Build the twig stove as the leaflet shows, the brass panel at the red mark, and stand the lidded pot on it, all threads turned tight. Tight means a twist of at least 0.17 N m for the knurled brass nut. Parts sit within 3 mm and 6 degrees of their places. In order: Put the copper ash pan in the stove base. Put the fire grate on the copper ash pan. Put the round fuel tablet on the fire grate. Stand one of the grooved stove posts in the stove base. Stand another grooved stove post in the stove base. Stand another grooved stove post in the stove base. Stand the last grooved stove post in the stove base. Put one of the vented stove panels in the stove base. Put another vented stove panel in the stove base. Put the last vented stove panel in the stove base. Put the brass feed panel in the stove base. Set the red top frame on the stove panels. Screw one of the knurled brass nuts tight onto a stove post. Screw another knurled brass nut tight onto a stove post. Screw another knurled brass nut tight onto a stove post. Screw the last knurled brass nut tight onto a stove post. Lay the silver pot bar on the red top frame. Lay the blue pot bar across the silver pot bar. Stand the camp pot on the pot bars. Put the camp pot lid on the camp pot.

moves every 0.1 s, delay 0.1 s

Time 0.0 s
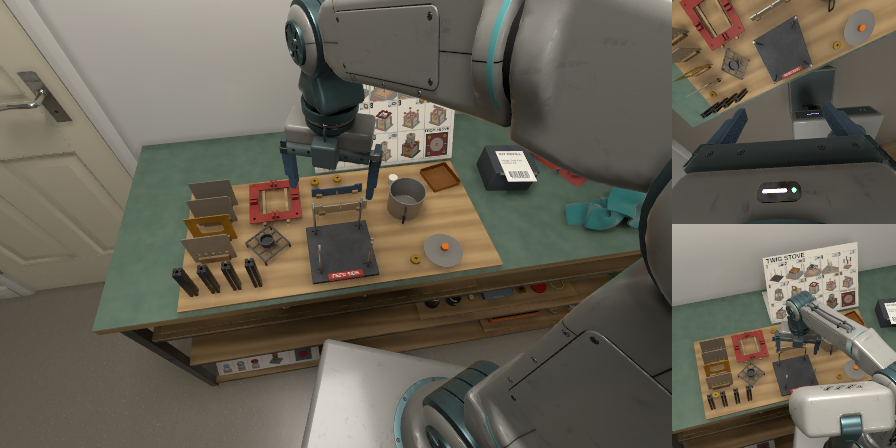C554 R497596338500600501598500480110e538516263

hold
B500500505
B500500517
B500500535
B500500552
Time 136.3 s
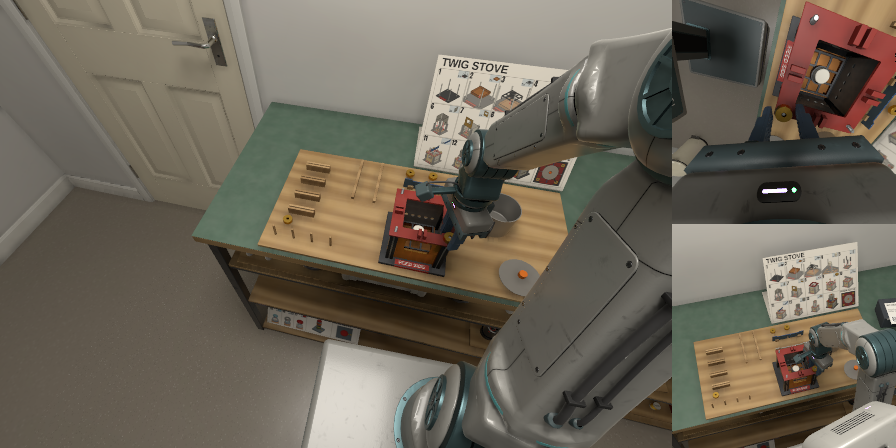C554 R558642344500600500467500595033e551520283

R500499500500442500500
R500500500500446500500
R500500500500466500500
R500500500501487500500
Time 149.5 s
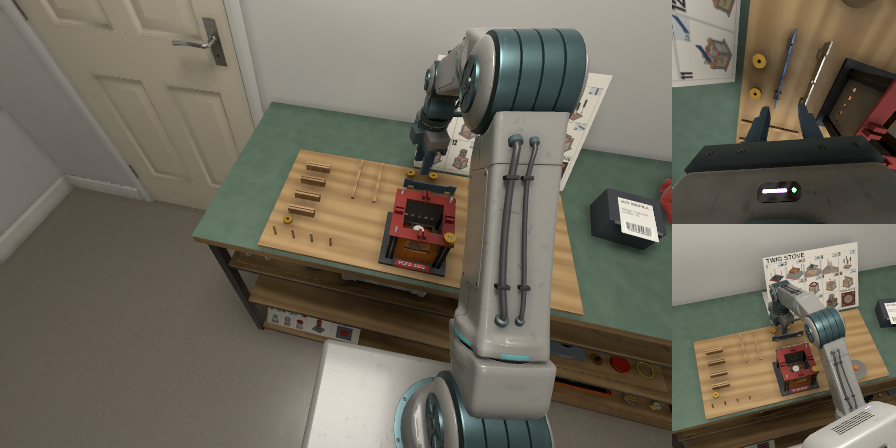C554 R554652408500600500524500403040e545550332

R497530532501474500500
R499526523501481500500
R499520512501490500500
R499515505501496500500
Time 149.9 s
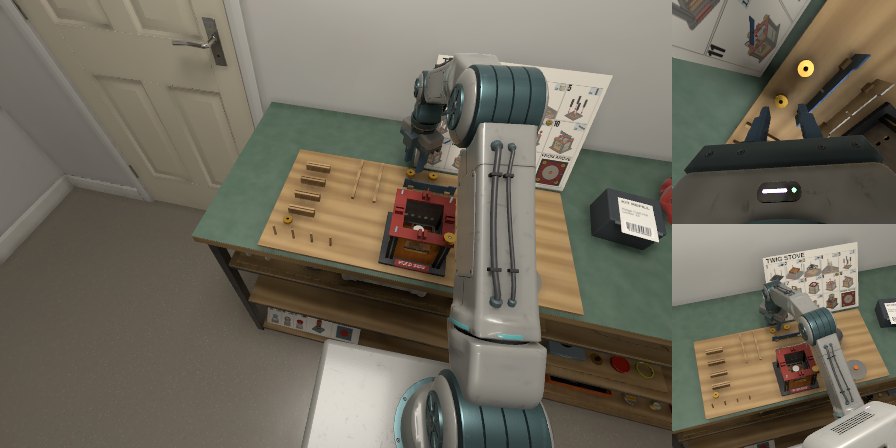C554 R553663418500600500550500414040e548563340

R500508501
hold
R500500500500500500500
R500500500
R500501500
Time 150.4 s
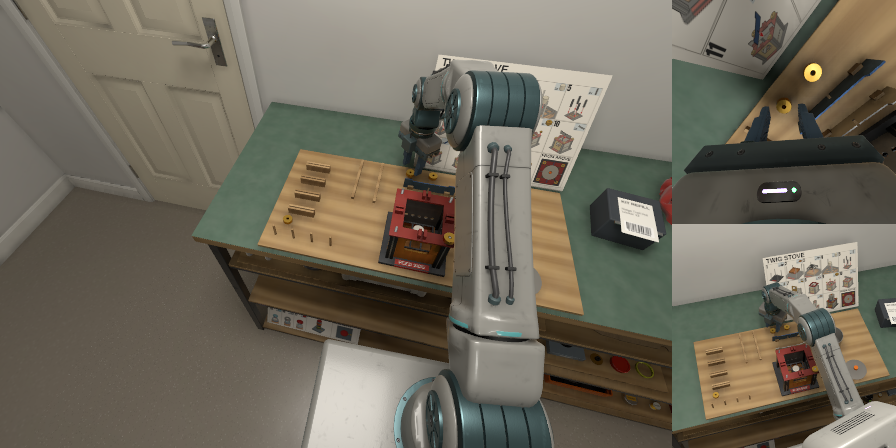C554 R553665419500600501551501414040e548564341

R500507500
R500512500
R500513500
R500510500
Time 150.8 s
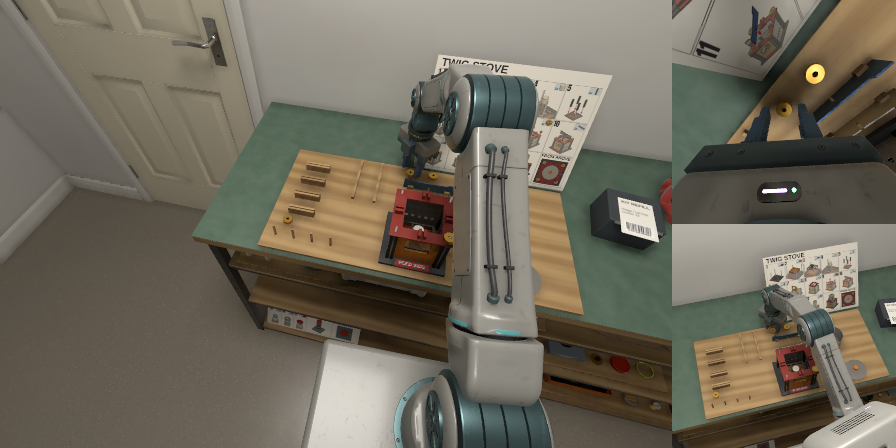C554 R553669419500600500551501414040e548567342

R500507499
R500505500500500500493
R500502500
hold
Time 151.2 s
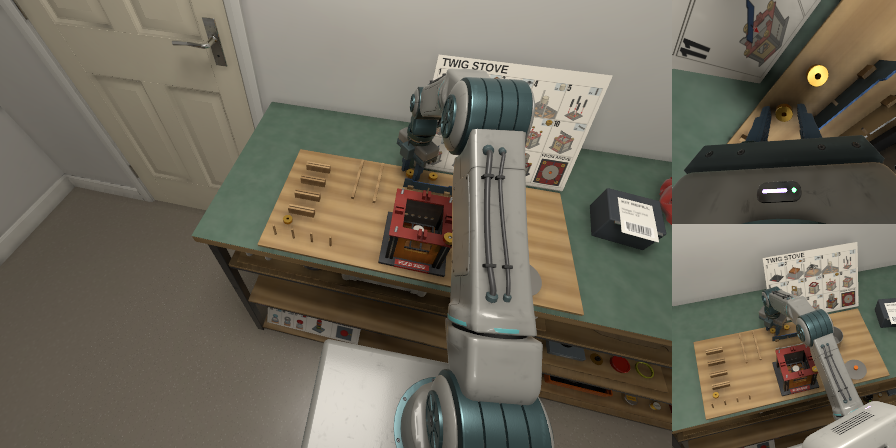C554 R553671419500600500551500414033e548568343

R500499500500500500493
hold
R500500500500500500493
hold
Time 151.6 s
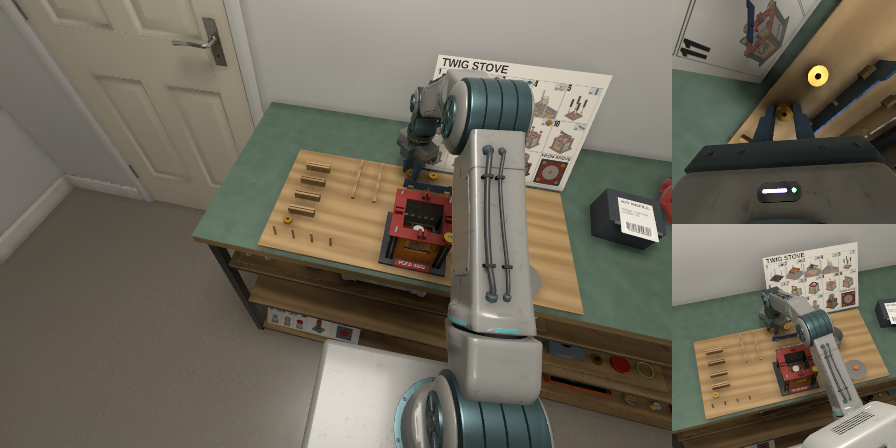C554 R553671419500600500551500414024e548568343

hold
R500498500
R500491499500500500493
R500481499500497500504
R499473495500487500500
R497471491500475500500
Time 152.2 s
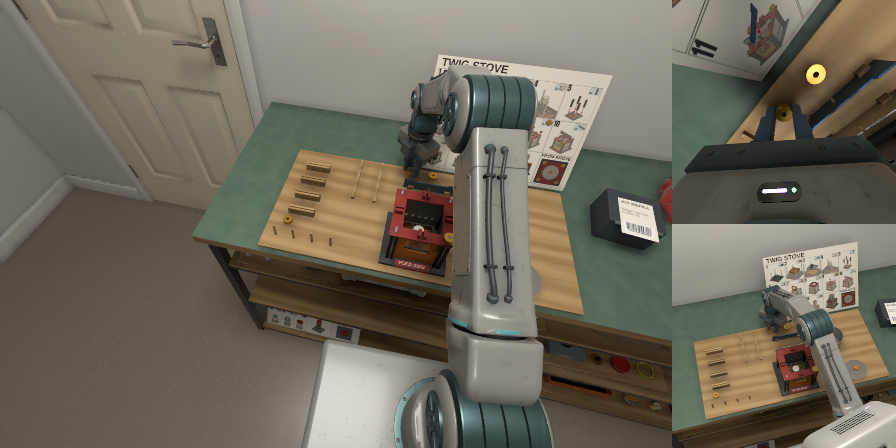C554 R553666418500600501554500416023e548563341

R496477488500467500500
R496484487500463500500
R495489487499462500500
R495489487500462500500
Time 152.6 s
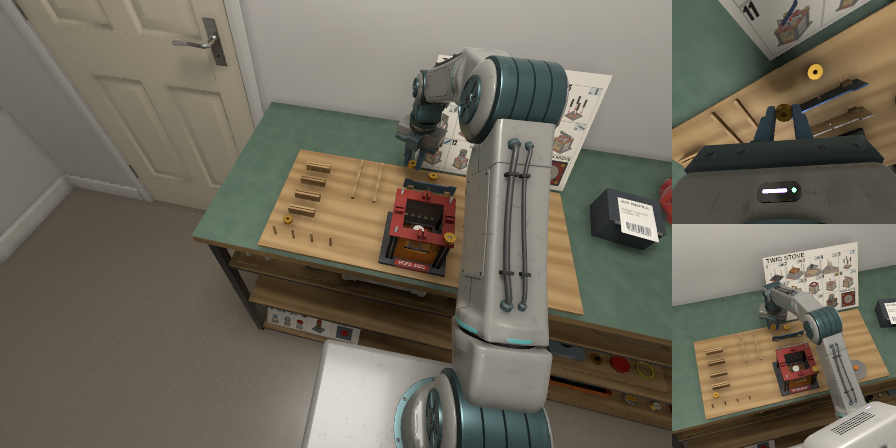C554 R552657413500600501587500451023e551556335

R495489486500461500500
R496489486500461500500
R495489486499462500500
R495489487499462500500
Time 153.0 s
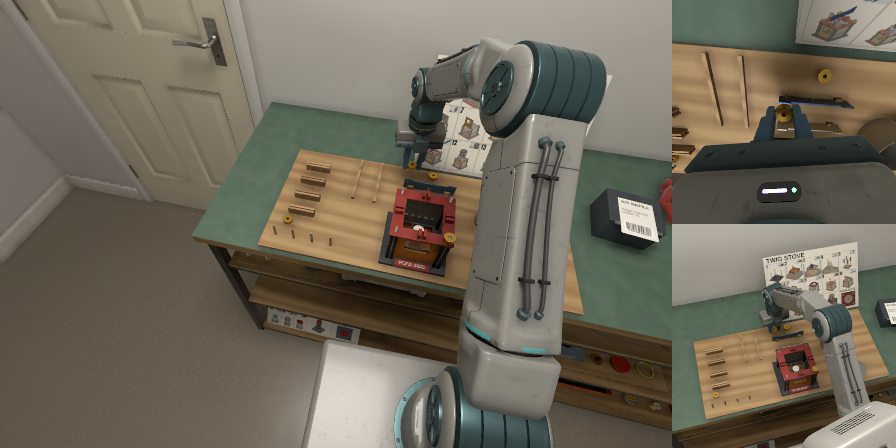C554 R549653408500600501600500505023e555550330

R495489487500461500500
R495489487500461500500
R495489486500462500500
R495489486500462500500
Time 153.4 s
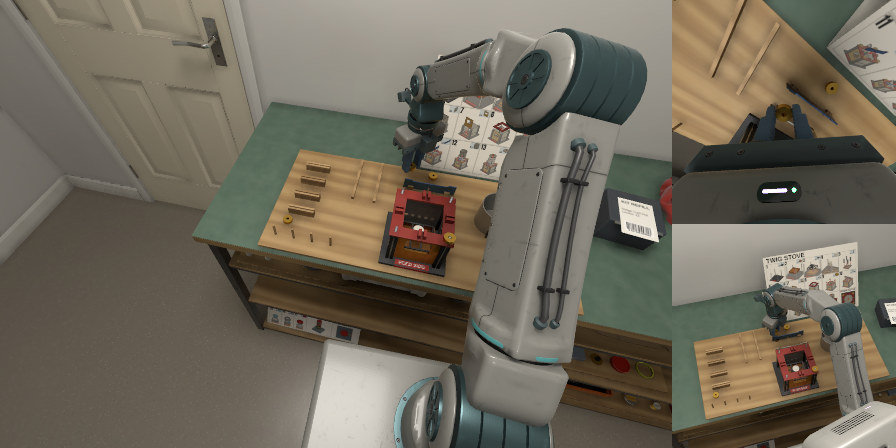C554 R547648402500600501582499558023e559546326

R496489487500461500500
R496489487500461500500
R495489486499461500500
R495489486500462500500
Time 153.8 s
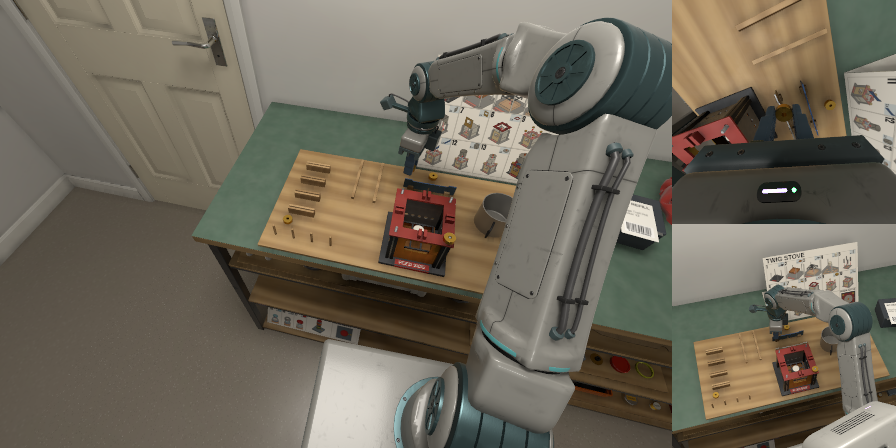C554 R545643396500600501538499593023e563542321

R495489487500462500500
R495489487500462500500
R496489487500461500500e513496489
R495490486500461500500
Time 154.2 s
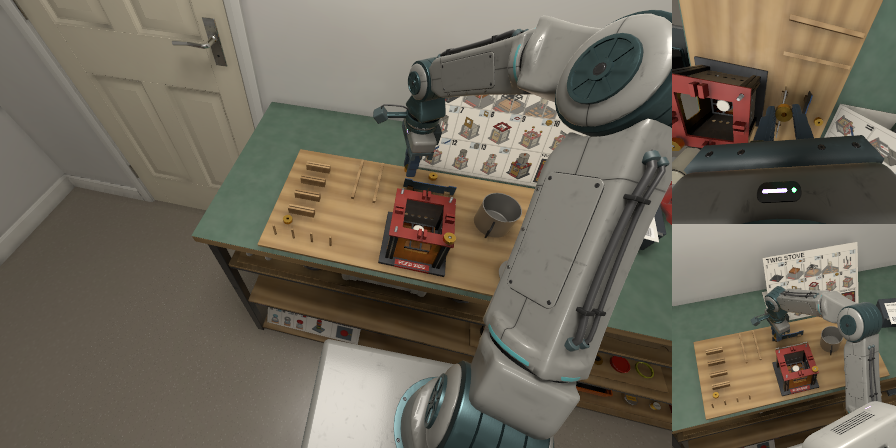C554 R543639391501600501483499599023e567540316

R496491486499461500500
R495491487499462500500
R495493487500462500500
R495494487500461500500
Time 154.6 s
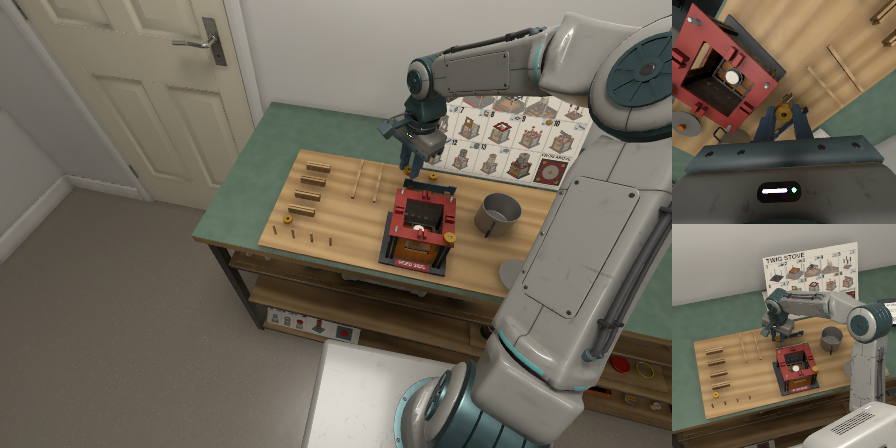C554 R541635385501600501433500574023e571538312

R495496486500461500500
R495497487500462501500
R496499487500464501500
R497502489500468500500
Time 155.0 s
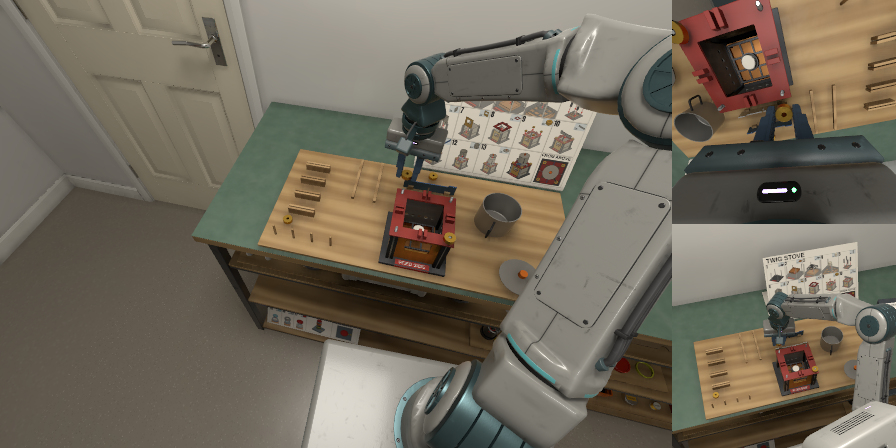C554 R539633380500600501404500527023e576538309

R497507493500478500500
R498510496499490500500
R500507499500497500500
R500502500500499500500
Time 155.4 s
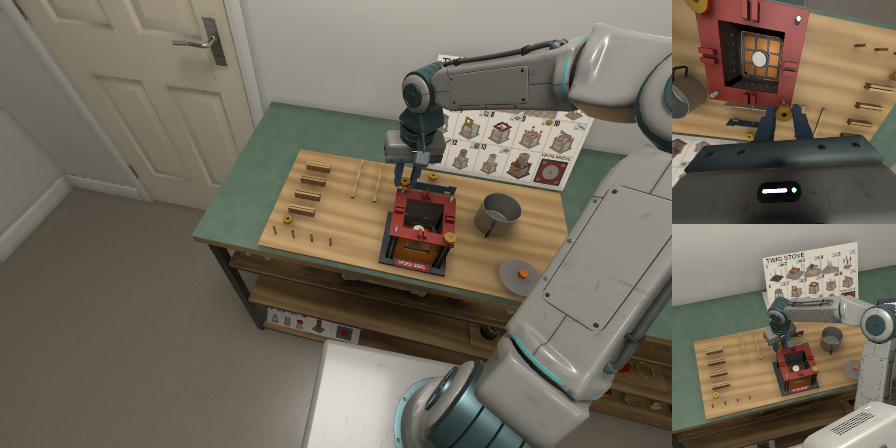C554 R538636377500600501400500500023e578539309

hold
hold
hold
hold
R500503500500500500490
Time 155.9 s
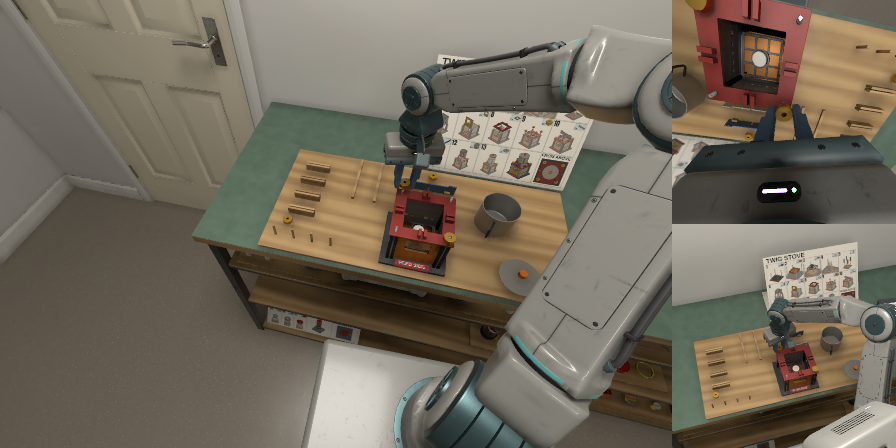C554 R538636377500600501400500500023e578539309

R500507500
R500508500
R500508500
R500507499
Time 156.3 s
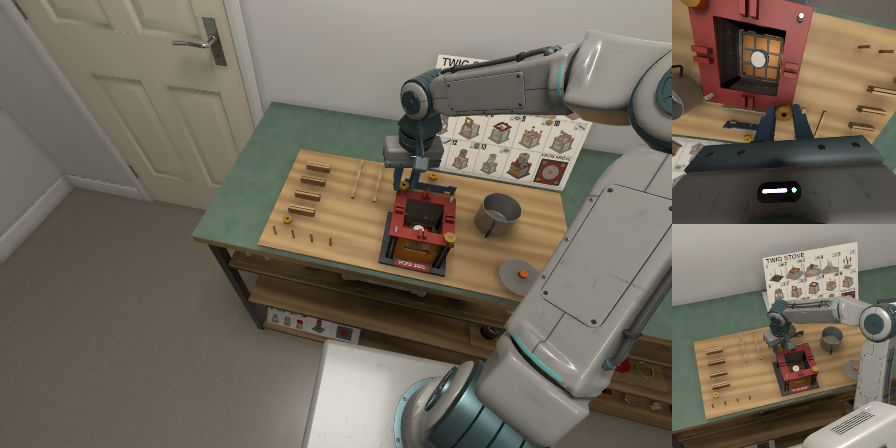C554 R538639377500600501400500500023e578541311

R500506499500504500500
R500503500500523500500
R500501500500544500500
R500501500500556500500
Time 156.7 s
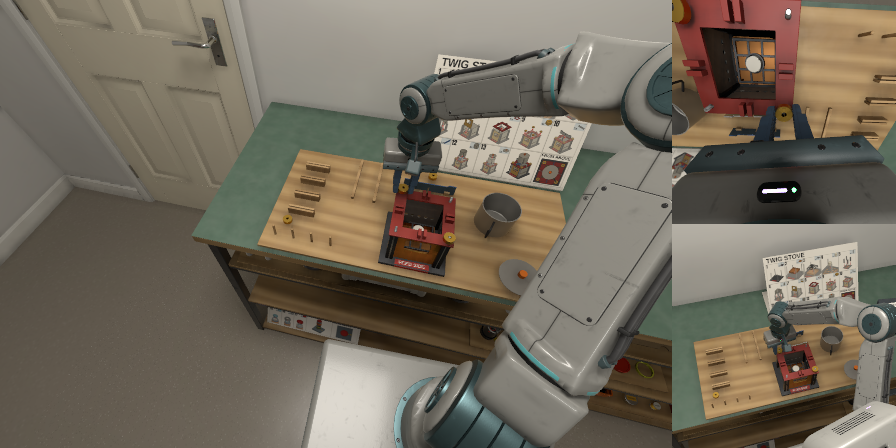C554 R538641377500600501405500531023e575539311

R500501500500558500500e481490497
R500501500500558500500
R500501500500558500500
R501501500500558500500
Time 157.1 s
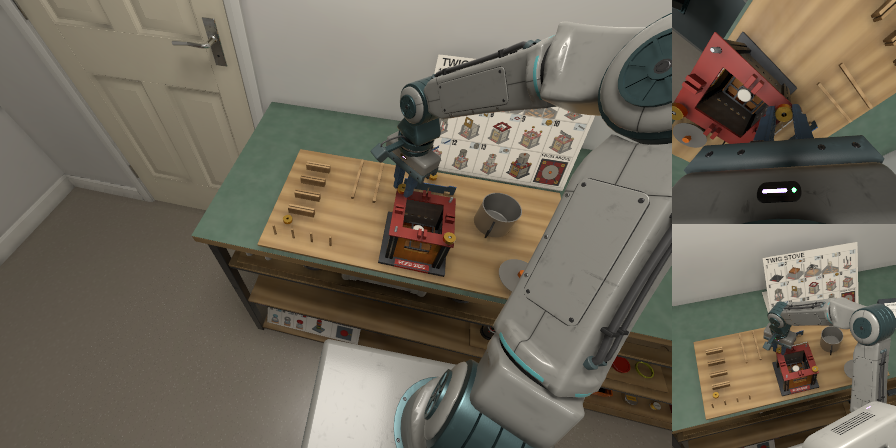C554 R538641377500600501460499592023e566535309

R501501500500557500500
R501501500500557500500
R501501500500558500500
R501501500500558500500
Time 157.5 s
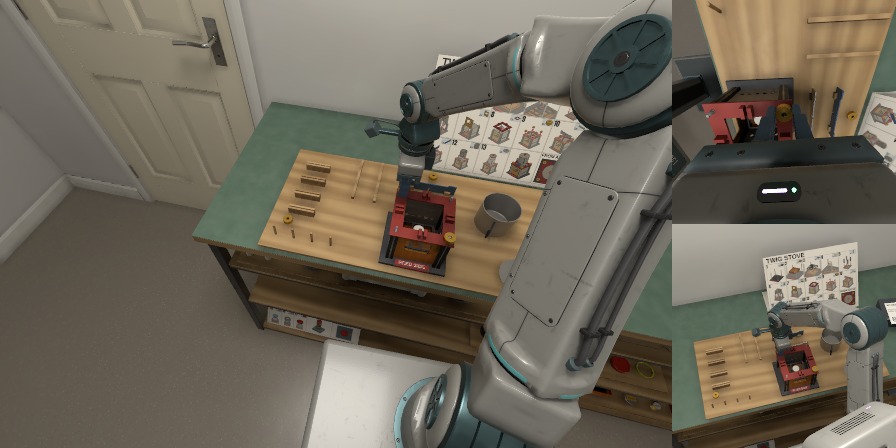C554 R538641377500600501541499591023e558532308

R501501500500558500500
R501501500500558500500
R501501500500557500500
R501501500500557500500
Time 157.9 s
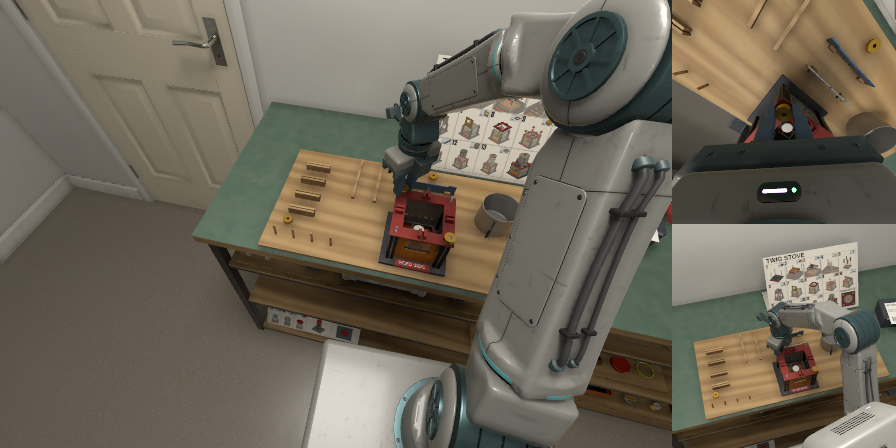C554 R538641377500600501595499531023e551530308

R501501500500558500500e489499500
R501501500500558500500
R501501500500557500500
R501501500500557500500
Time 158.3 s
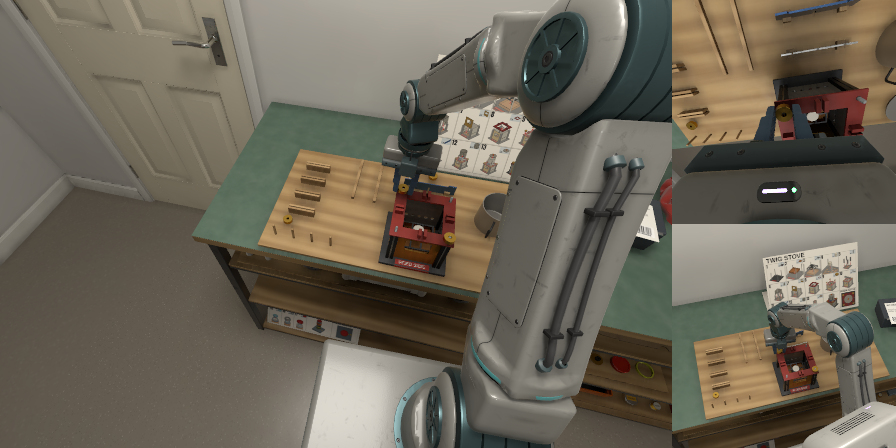C554 R538641377500600501587500450023e546529307

R501500500500558500500
R502500500501558500500
R502500500501558500500
R502500501501557500500
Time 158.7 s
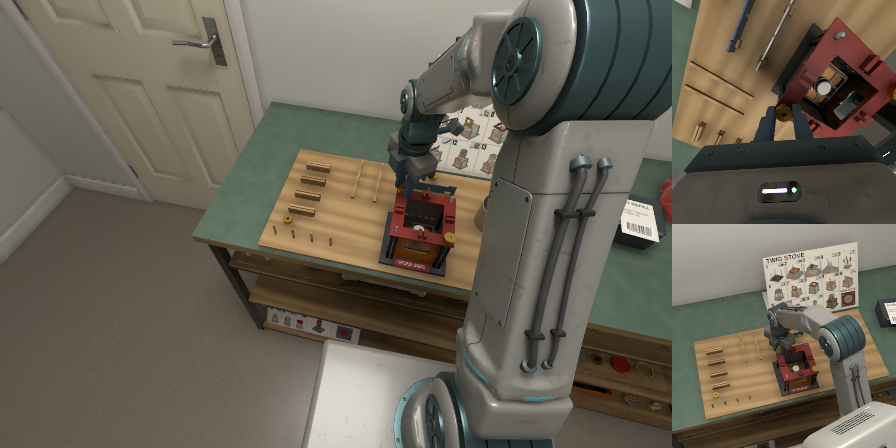C554 R538641377500600501521501402023e540529307

R502500501501557500500
R502500501501558500500
R502500501501558500500
R502500501501558500500
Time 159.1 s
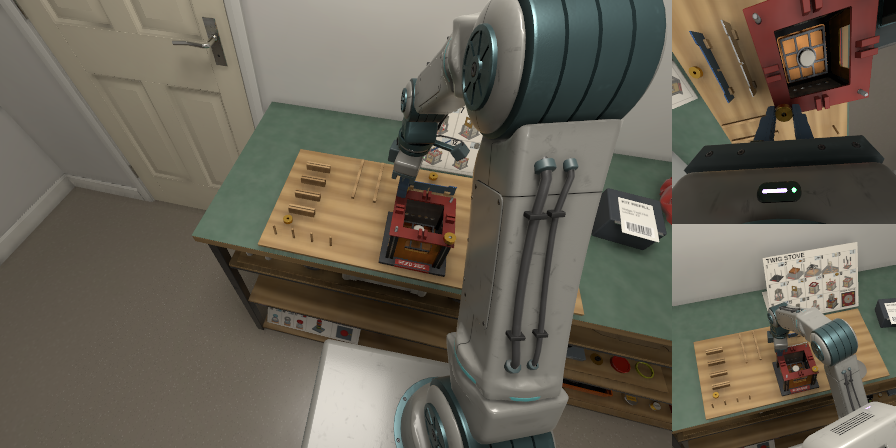C554 R538641377500600500442500419023e534529307

R502500501501554500510
R502500501501534499500
R501500500500513499500
R500500500500502500500
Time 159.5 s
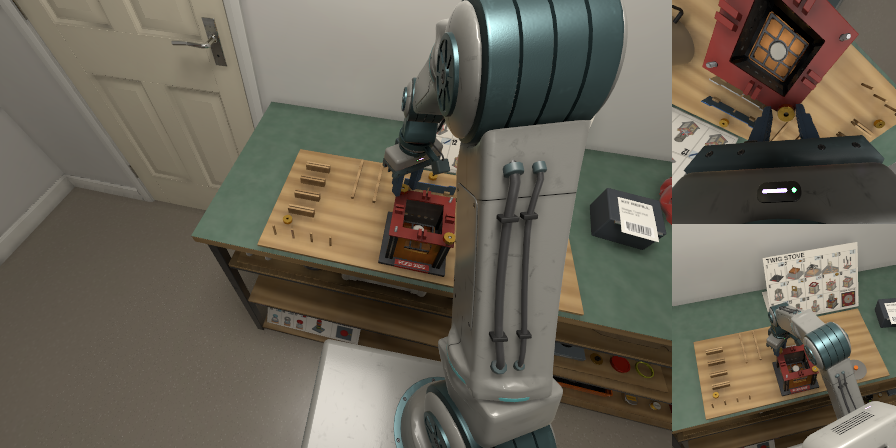C554 R538641377501600501409501458033e530530307

R500500500500496500500
R499500500500476500500e510499500
R499500500500455500500
R500500500500444500500
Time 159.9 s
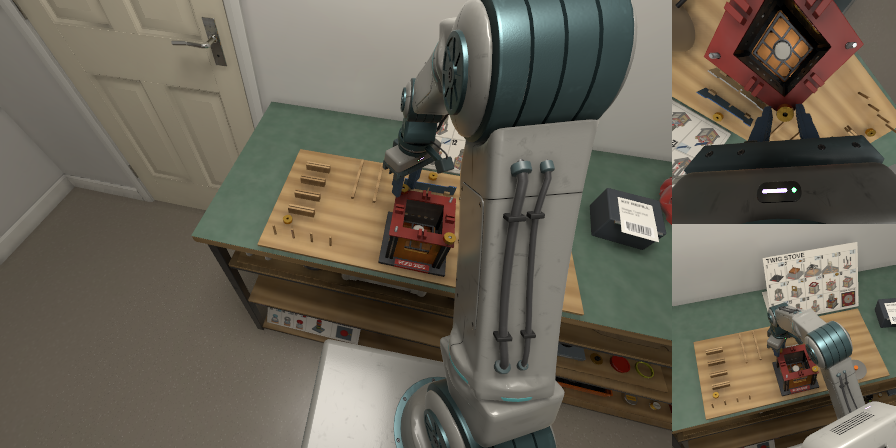C554 R538641377501600501427501432033e533529307

R500500500500443500500
R499500500500443500500
R500500500499442500500
R501500500499442500500
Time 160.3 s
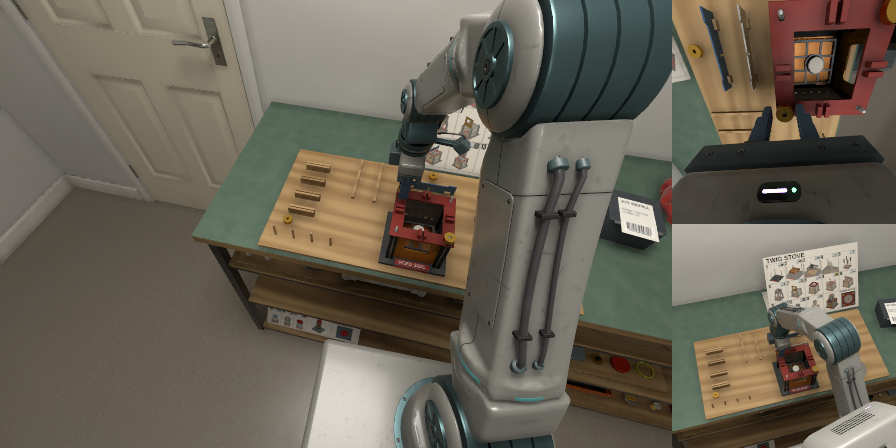C554 R538641377500600501502501400033e539529307

R501500500500443500500
R500500500500443500500
R500500500500442500500
R500500500500442500500
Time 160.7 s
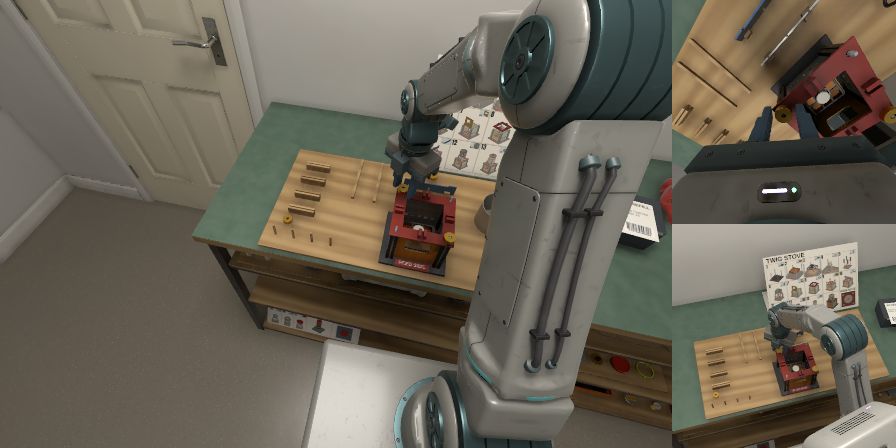C554 R538641377500600501576500435033e544529307

R500500499500443500500
R499500499500443499500
R500500500500443499500
R500500500499442500500
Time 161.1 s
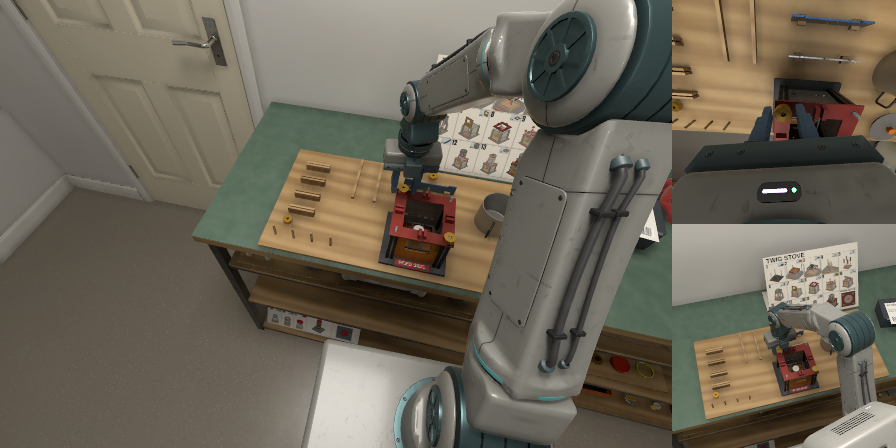C554 R538641377501600501599499512033e550530307

R500500500499442500500
R500500500500443500500
R500500500500443500500e519504502
R500500500500442500500
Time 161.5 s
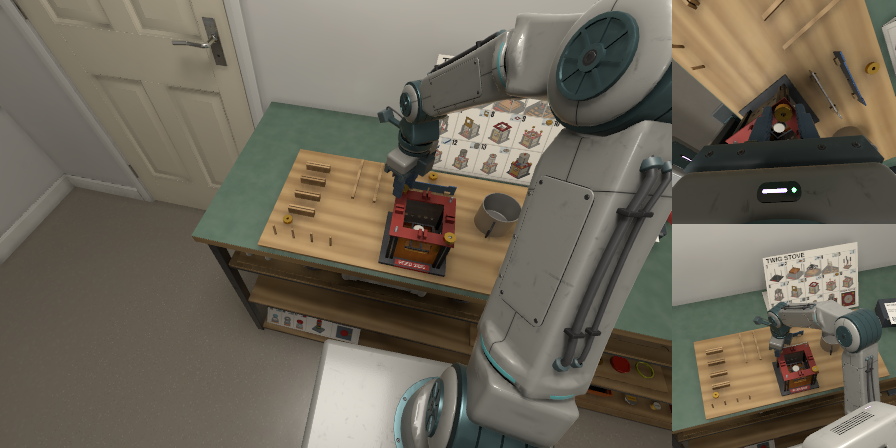C554 R538641377501600501558499582033e557531308

R500500500500442500500
R499500499500443500500
R499500499500443500500
R500500500500443500500
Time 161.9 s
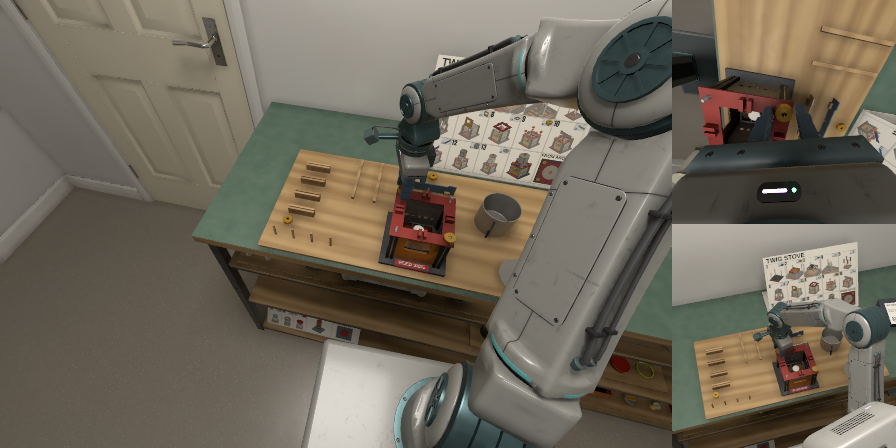C554 R538641377500600501478499598033e564534309

R500500500500442500500
R500500500500442500500
R500500500500443500500
R500500500500443500500
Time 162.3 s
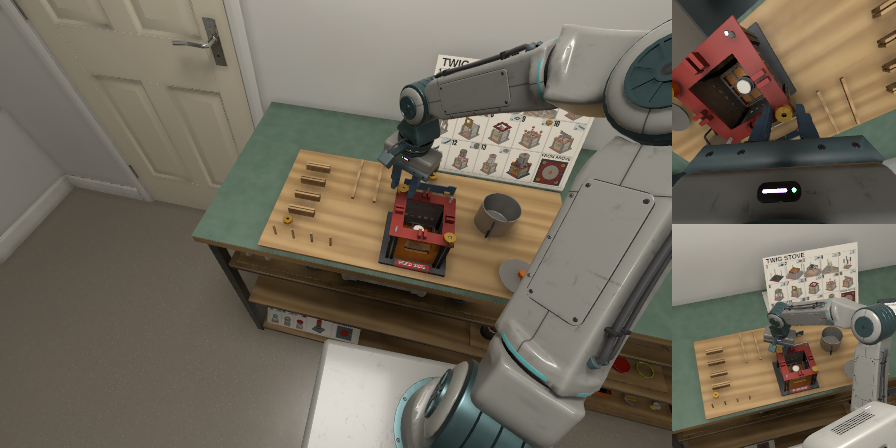C554 R538641377501600501413500549033e572538310

R500500500500446500500e523514505
R500500500500466500500
R500501500500487500500
hold
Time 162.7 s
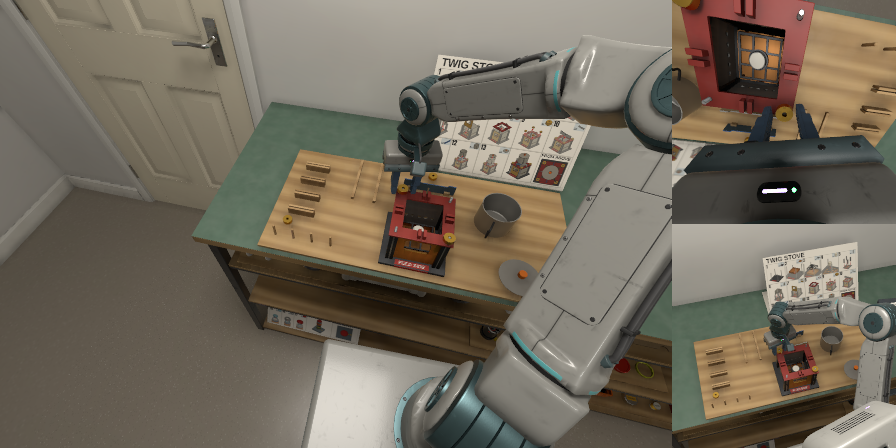C554 R538641377501600501400501500033e579541312

R499500500500500500467
hold
hold
hold
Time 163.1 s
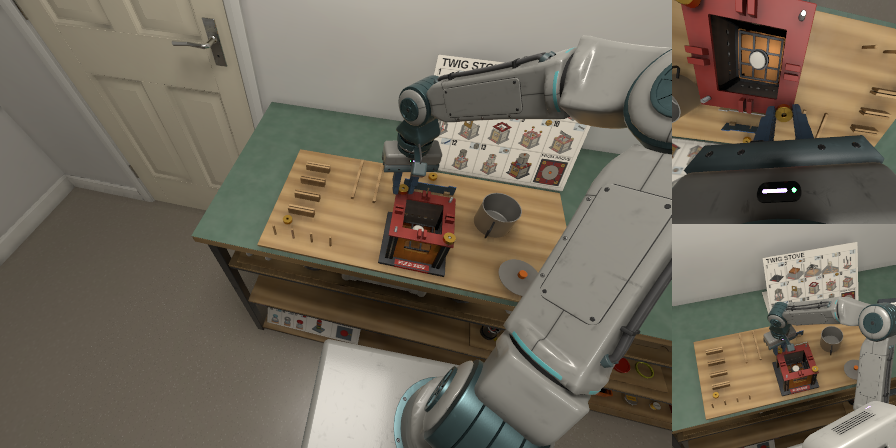C554 R538642377501600501400501500023e579541312

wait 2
R499500500500523500500
R499500500500547500500
R499500500500557500500
R500500500500557500500
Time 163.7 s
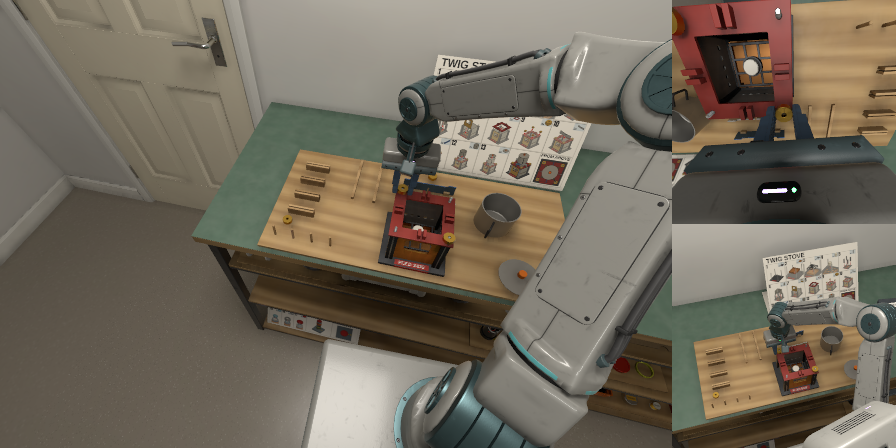C554 R538642377501600501409501541023e573538311

R500500500500558500500
R500500500500558500500
R500500500501558500500
R500500500501558500500
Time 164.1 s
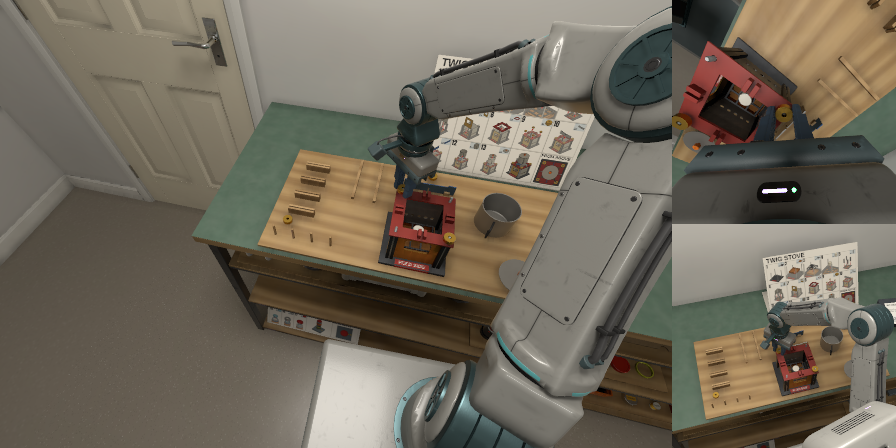C554 R538642377500600501469500595023e564534309

R500500500500558500500
R500500500500557500500
R500499500500557500500
R500499500500557500500e487497498
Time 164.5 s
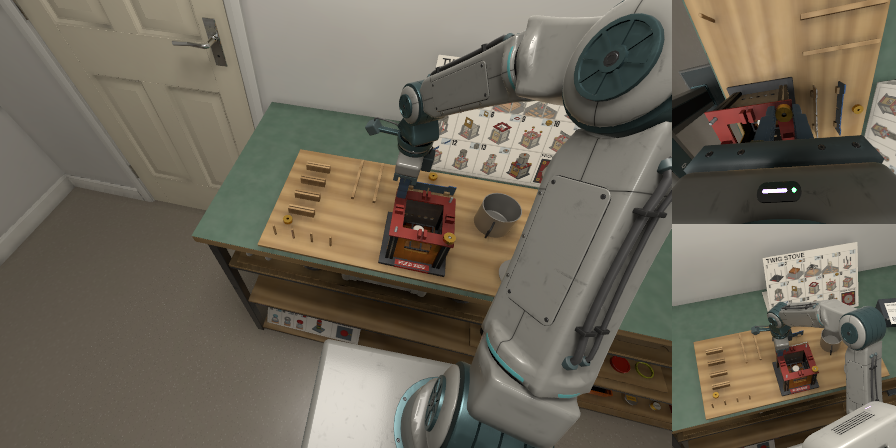C554 R538642377500600501550499587023e556531308

R500499500500558500500
R501499500500558500500
R501499500500558500500
R501499500501557500500
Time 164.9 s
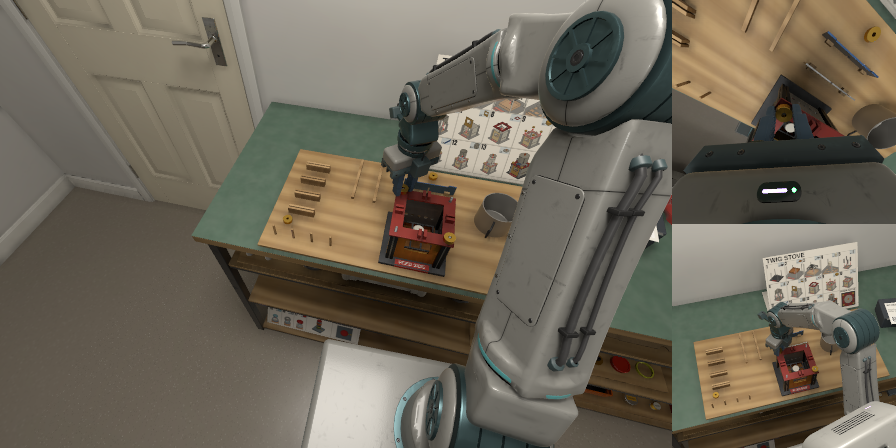C554 R538641377500600501598500521023e550530308

R501499500501557500500
R501499500500558500500
R501499500500558500500
R501499500500558500500
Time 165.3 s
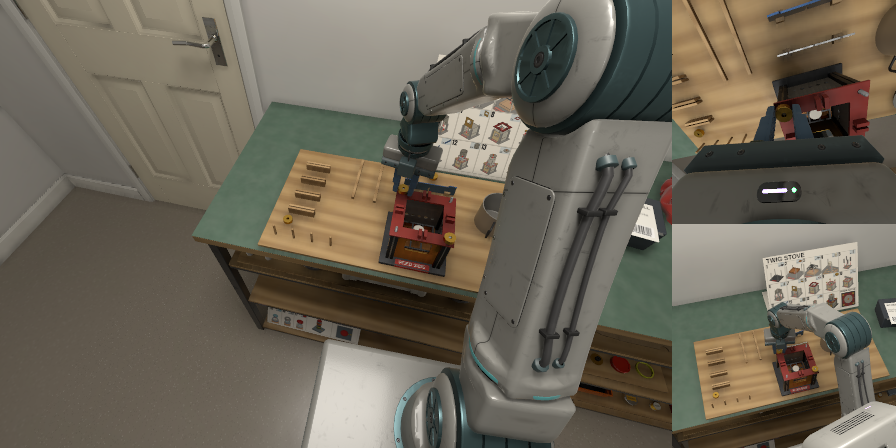C554 R538642377500600501581500441023e544529307

R501499500501557500500
R501499500501557500500
R501499500501558500500
R501499500501558500500e490500499
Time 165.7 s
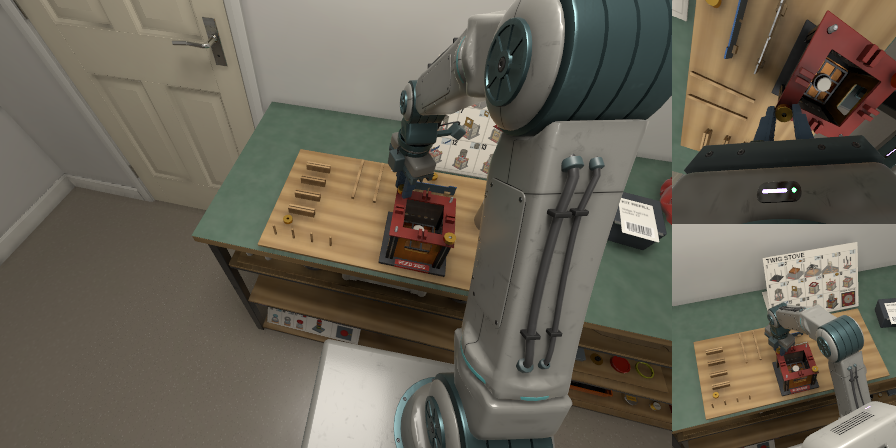C554 R538642377500600501511501401023e538529307

R501499500501557500500
R501498500501557500500
R501498501501558500500
R501498501501554500510
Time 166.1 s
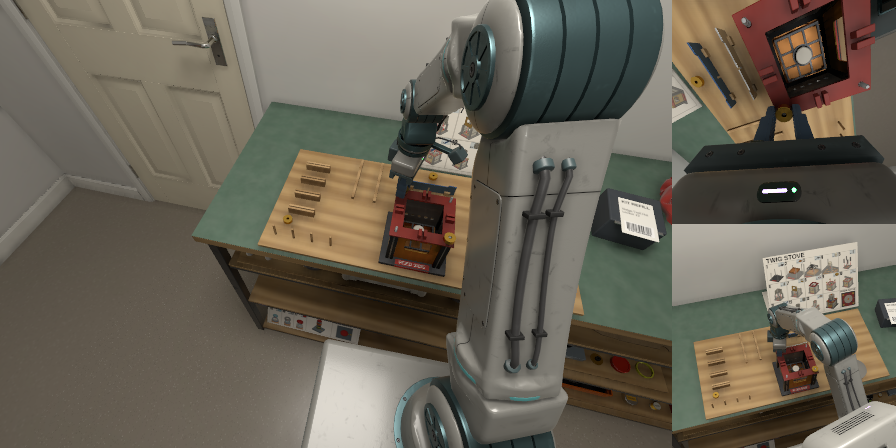C554 R538642377500600500434500425023e533530307

R501498501501534500500
R501499500500513500500
R500501499
R500501499500496499500
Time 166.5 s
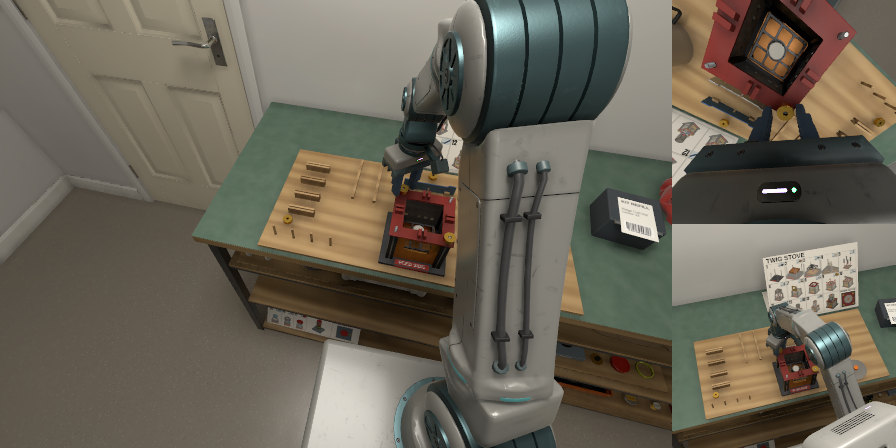C554 R538641377500600501409500458033e531530307

R500500499500477499500
R500500500500455500500
R500500500500444500500
R500500500499443500500
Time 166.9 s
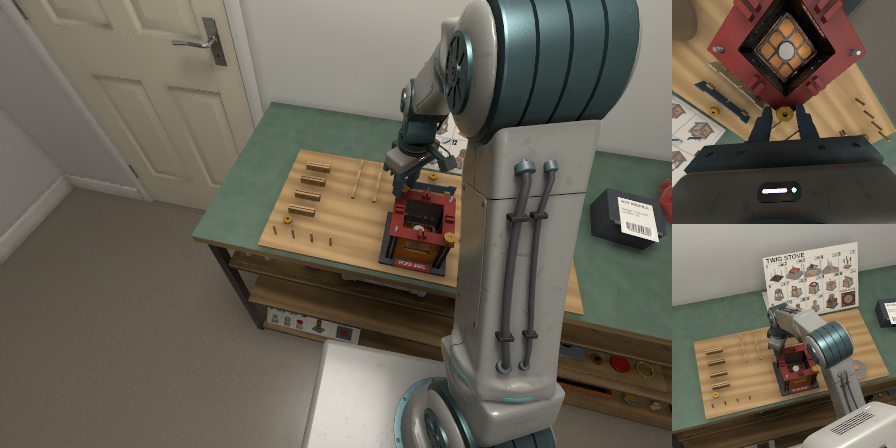C554 R538641377501600501435501424033e534529307

R499500500499443500500
R500500500500442500500
R500500500500442500500
R500500500500443500500
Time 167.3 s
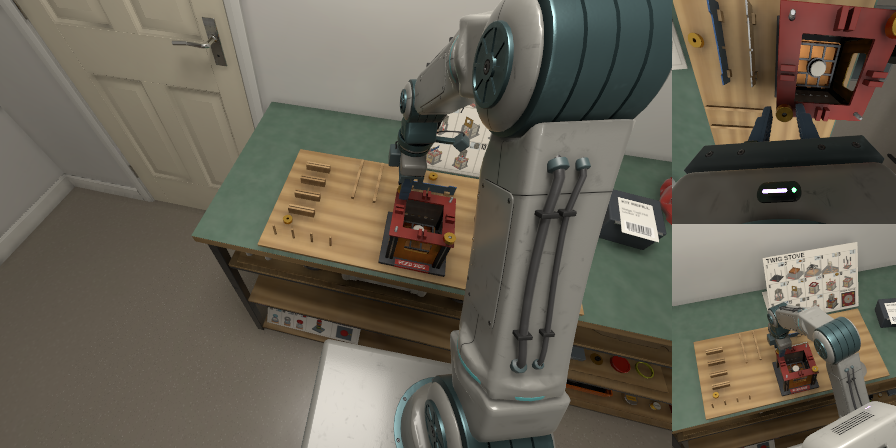C554 R538641377501600501513501401033e540529307

R500500500499443500500
R500500500499442500500
R500500500500442500500
R500500500500443500500
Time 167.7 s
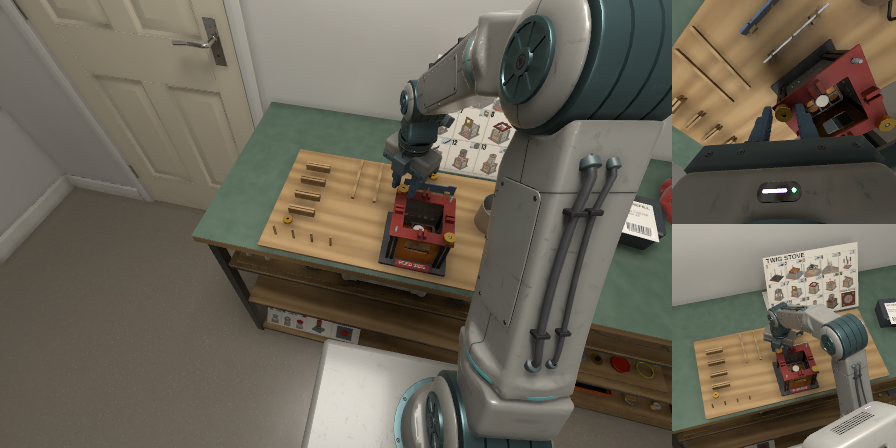C554 R538641377500600501582500443033e545530307

R500500499500443500500
R500500500500442500500e518502501
R500500500500442500500
R500500500500443500500
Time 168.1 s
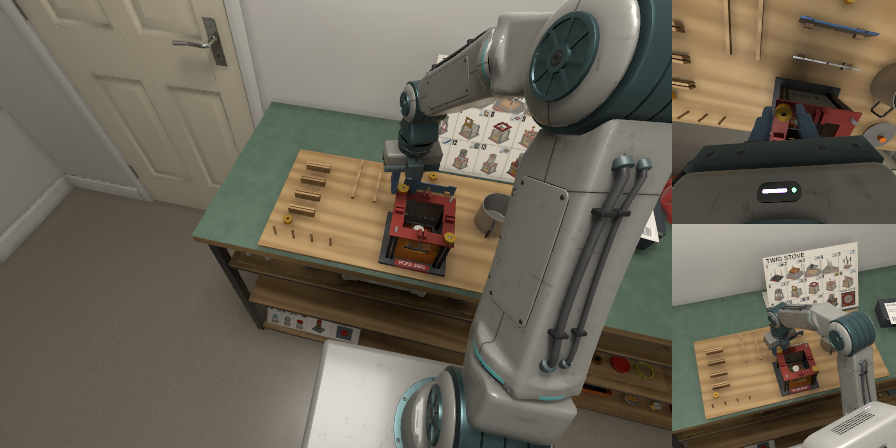C554 R538641377500600501597499523033e552530308

R499500499500443499500
R500500499500443499500
R500500500500442500500
R500500500499442500500
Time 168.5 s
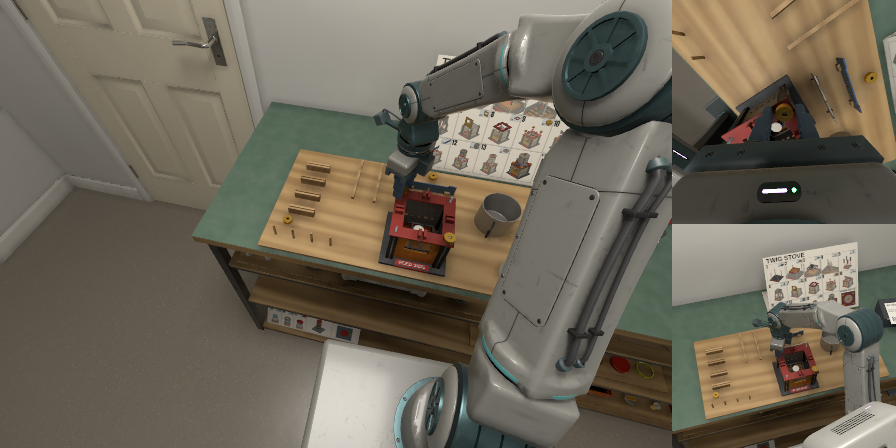C554 R538641377501600501549499587033e558532308

R500500500500443500500
R500500500500443500500
R500500500500442500500
R500500500500442500500e522510504
